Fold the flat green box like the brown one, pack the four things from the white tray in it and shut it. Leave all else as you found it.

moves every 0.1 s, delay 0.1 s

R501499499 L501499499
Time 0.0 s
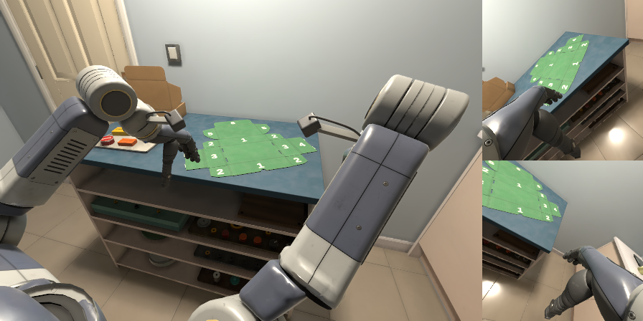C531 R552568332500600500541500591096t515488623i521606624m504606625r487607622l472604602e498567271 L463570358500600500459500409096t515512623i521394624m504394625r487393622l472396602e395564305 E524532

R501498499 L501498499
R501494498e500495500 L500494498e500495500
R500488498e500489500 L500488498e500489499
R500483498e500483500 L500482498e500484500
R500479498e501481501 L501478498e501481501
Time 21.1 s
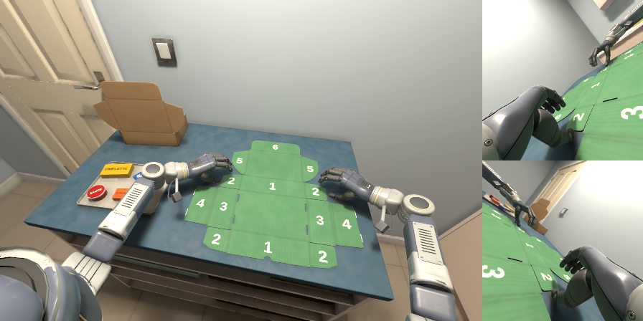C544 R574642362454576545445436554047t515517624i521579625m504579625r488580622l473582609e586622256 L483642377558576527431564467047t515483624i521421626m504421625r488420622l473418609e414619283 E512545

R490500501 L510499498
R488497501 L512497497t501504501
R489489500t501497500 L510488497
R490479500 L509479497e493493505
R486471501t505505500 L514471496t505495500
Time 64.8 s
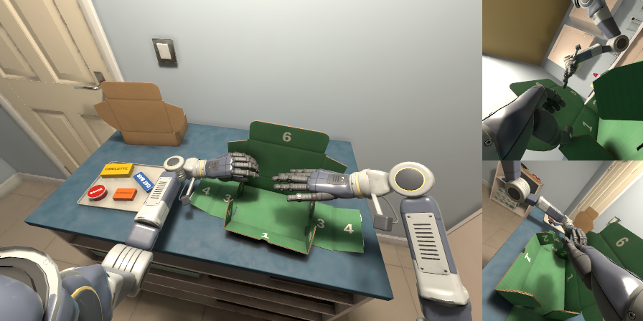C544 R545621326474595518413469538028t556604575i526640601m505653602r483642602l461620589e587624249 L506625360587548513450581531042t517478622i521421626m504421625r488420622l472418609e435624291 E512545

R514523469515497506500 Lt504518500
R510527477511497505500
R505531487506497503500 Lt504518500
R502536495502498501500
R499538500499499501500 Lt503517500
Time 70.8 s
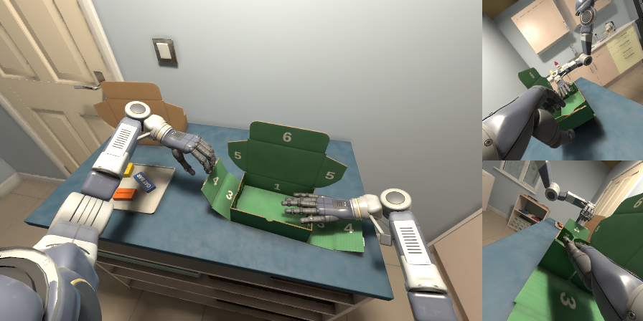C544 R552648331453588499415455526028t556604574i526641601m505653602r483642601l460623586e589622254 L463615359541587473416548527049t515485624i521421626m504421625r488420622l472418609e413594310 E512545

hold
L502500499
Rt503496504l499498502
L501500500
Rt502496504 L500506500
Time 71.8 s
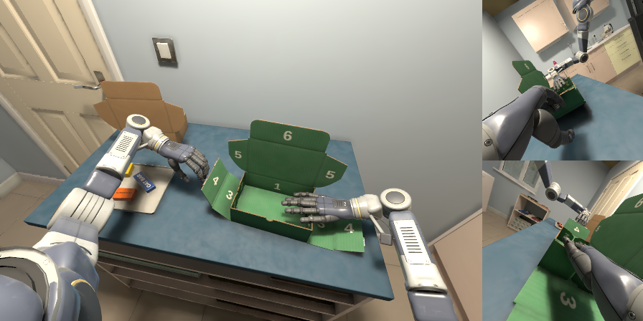C544 R552648331453588498415455527028t556604574i526641601m505653602r483642601l461623585e589622253 L464630359543585471418551526049t515485624i521421626m504421625r488420622l472418609e417599309 E512545

Rt502497503 L536500489499500494500e507515492
L538494488498500493500e507513493
Rl499498502 L538493488497500492500
Rt502497504 L538495488497500491500
Rt503497504 L537499488498499494500
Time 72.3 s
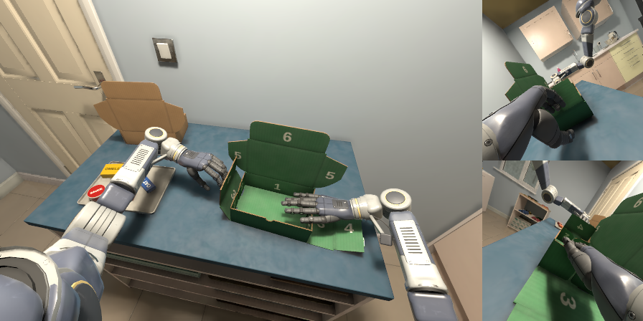C544 R552648331453588499415455526028t555604574i526641600m505653602r483642601l460623585e589622254 L482628353553578468425561525049t515485624i521421626m504422625r488420622l472418609e422607305 E512545

Rl498499501 L535505489500499502500
Rt503497503l498499500 L530509490502500507500
L519507494m500496502
Rl499499500 L508505498m500496502
Rt503497502 Lm500497502
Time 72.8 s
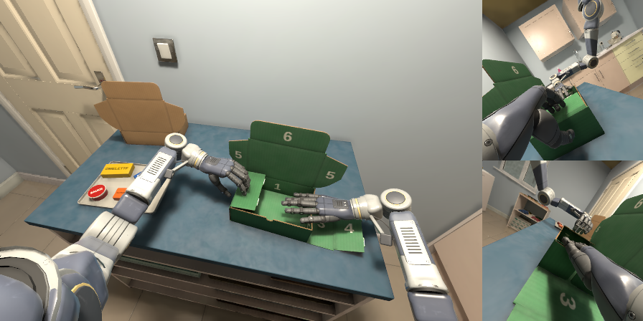C544 R552648331453588499415455526028t555604575i526641600m505653602r483642601l460622587e589622254 L496630349552580469423560525049t515485624i521421626m504421625r488421622l472418609e425611304 E512545

Rl499500499
Rl499500499 L501503499501500503500t500495500i500505500m500499500r500505500l500506500e496497500
Rt502498502l499500498 L506507497504499509500m500501500
Rt505497502l499501497 L509511496507498514500t500495500i500505500r500505500l500506500
Rl499502496 L507512497507499516500t500496500i500501500r500499500l500506500
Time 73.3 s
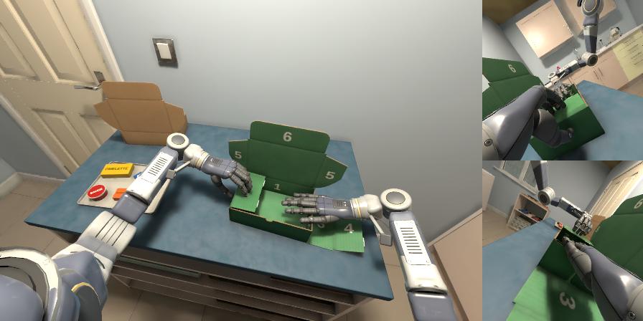C544 R552648331453589499414455526028t555604574i526641600m505653602r483642601l460622586e589622254 L497632348546585473419552526043t515481624i521426625m504420626r488424622l472424609e424611303 E512545

Rt504497502l499502495 L504512499506500517500t500496500i500498500l500506500
Rt502497503l498502495 L503512499506500518500t500494499i500504499m500503499r500501500l500501500
Rt501497503l498502495 L503513499506500518500t500496499r500501500
Rl498502495 L502515499505500518500t500497499i500506500m500503499l500499500
Rl498501495 L502517500505500518500t500497500m500502500r500501500l500501500e500489510
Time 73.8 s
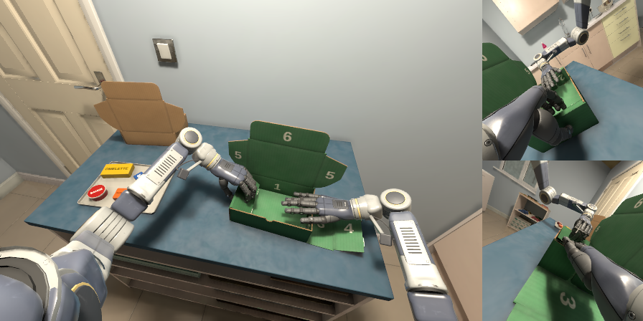C544 R552648331453588499415455527028t555604574i526641600m505653602r483642601l460626582e589622254 L498638348518597484407522530035t515476624i521430624m504423625r488425622l472428609e424607307 E512545

Rl498502495 L501516500506500518500t500495499m500502500
Rt503497504l498501496 L499513500506500516500t500493499i500503500m500502500l500502500
Rt501497505l500499499 L498509500503500510500t500492499i500504500m500503500r500501500
Rt499498505 L496506501501500505500t500492499i500505499r500501500l500502500
Rt496498505l500498503 L495504501t500492499i500505499m500503500r500502500l500502500
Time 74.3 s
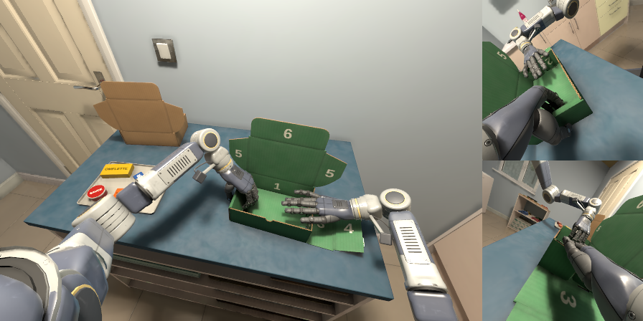C544 R552649331453588497415455528028t556604573i526641600m505653602r483642601l458627576e588622254 L497643348494599491405497530026t516472623i521434625m504426625r488426622l473430609e424603310 E512545

Rt497498505l500498504 L495503501t500492498i500505498m500504499l500503500
Rt496498505l501498504 L495502502499500498500t500492498i500506499m500504499r500502500l500503500
Rt497498505l501498504 L495502502498500493500t501492498i500506499r500502500
Rt496498506l501498504 L495502502496500488500t501492498i499507499m500502500
Rl501498504 L495502501496500486500t500492498i499508498m500503500r500502500l500502500
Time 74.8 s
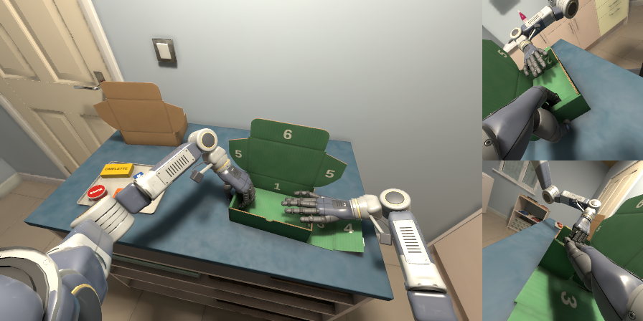C544 R551649331453588497415455527027t553605574i526641600m505653602r483642601l459626579e588622254 L495644349500599489405503530014t516464622i521438624m504431624r488429621l473433609e423606308 E512545

Rt496498505i500503496l500498504 L496502501496500487500t500492498i499510497m500503500r500502500
Rt497498505l500498504 L497502501497500491500t501491498i500511497m500503500r500502500l500502500
Rl500498503 Lt501491497i500512496m500503499r500503499l500502500
Rt499497504l500498503 L501501500500500502500t501490497i500510497m500503500l500503500
Rl500497504 L502503499502500509500t501488496i499512496m500503499r500502500l500501500
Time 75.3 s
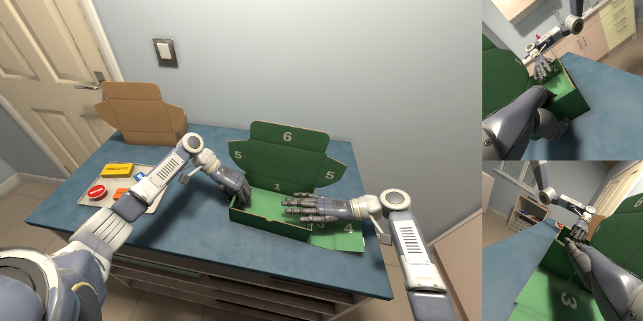C544 R552649331453588498415455527027t553605575i526641600m505653602r483643601l460624583e589622254 L495644349516598485407520530007t516460621i521441624m504436623r488433621l473436609e423608305 E512545

Rt497498504i501503496l500497504 L504504499505500515500t501487496m500503500l500501500e500489510
L504507499505500517500t501487495i499514495m500503499r500501500l500501500e502488512
L504509499505500515500t501485495i500514495r500502500e504490511
Rt498499504 L502508500503500509500t502483493i500515494m500502499r500503500e503496506
Rr499503497 L501508500t503479491i500513496m500502500l500501500
